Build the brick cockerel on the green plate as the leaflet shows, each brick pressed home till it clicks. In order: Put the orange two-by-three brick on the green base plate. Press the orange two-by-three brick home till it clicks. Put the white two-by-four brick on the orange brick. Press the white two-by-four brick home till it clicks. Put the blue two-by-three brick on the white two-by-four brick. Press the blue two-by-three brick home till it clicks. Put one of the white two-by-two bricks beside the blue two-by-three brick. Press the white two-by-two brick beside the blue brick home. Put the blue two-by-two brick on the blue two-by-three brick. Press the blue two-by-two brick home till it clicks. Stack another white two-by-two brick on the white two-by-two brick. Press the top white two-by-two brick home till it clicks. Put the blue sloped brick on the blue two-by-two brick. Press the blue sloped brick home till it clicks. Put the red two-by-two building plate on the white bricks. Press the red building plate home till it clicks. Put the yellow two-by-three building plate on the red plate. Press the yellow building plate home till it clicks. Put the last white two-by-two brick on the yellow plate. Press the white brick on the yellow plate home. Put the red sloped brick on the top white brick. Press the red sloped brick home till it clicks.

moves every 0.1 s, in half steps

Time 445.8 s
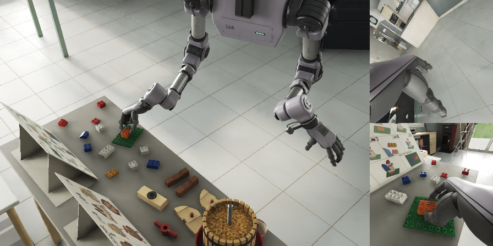C540 R420787585477582448414507550014t514526624i522566625m505545563r488543556l472540551e501731661 L616767521515598512426503568096t515512623i526395624m505394625r484394622l460398603e617729609

R500500500
hold
hold
R500502500500502500500
R500504500498504499500
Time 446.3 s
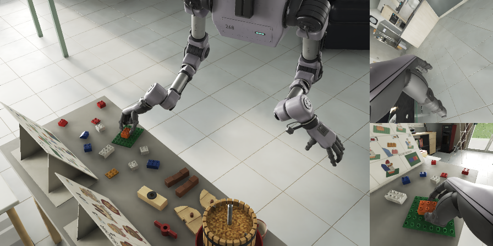C540 R420787585476582448414507551014t514527624i522566625m505545563r488543556l472540551e501731661 L616767521515598512426503568096t515512623i526395624m505394625r484394622l460398603e617729609

R501506498498504499500
R501506498498504499500
hold
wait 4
Rt506524493i498476491
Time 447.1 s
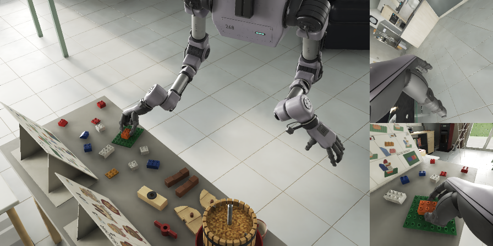C540 R420788584476582448415508553014t514527624i522566625m505545563r488543556l472540551e502731660 L616767521515598512426503568096t515512623i526395624m505394625r484394622l460398603e617729609

hold
hold
R500500500500502500500
R500502500501504498500t505523493i498478492
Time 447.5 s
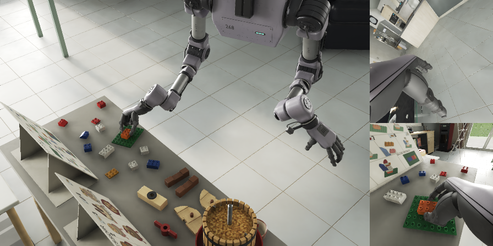C540 R420788585475582448416508553014t515526624i522566625m505545563r488543556l472540551e502731660 L616767521515598512426503568096t515512623i526395624m505394625r484394622l460398603e617729609

Rt505522493i498479492
R497502501t505521493
R497502501
R497504501t504523493i498478492
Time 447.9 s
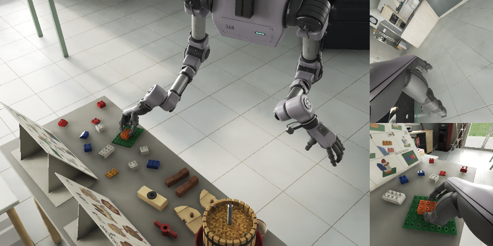C540 R420788585475582449416509554014t515526624i522566625m505545563r488543556l472540551e502732659 L616767521515598512426503568096t515512623i526395624m505394625r484394622l460398603e617729609

Rt504524492i498477491
R500504500t504525492i498476491
hold
R502506501
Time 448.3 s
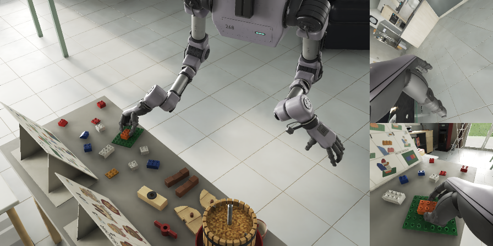C540 R420789585475582449416509554014t515526624i522566625m505545563r488543556l472540551e502732659 L616767521515598512426503568096t515512623i526395624m505394625r484394622l460398603e617729609

R502508501
hold
hold
R502502501
R500500500
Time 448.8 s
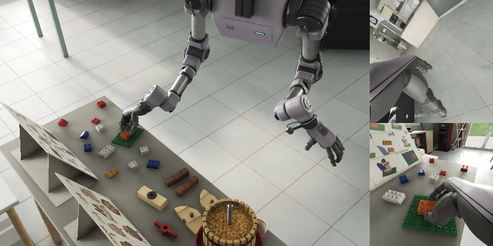C540 R420789585475582449416509554014t515526624i522566625m505545563r488543556l472540551e502732659 L616767521515598512426503568096t515512623i526395624m505394625r484394622l460398603e617729609

R500498500
R500496500t505524492i498477491
R502496501501496503500
R502496501502494504500
